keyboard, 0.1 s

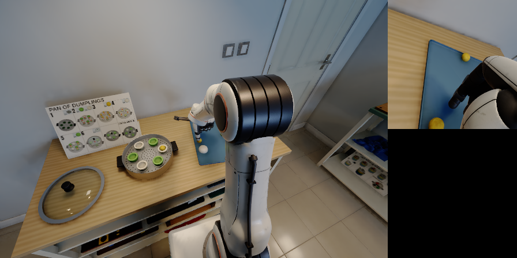R 35 673 646, 0 100 -1, 23 1 97, 26, tips 21 33 176, 22 101 178, 9 61 105, -14 57 94, -31 55 85. Base. Camera 748, 0 70 72, 100 0 0

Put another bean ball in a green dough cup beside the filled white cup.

> f2
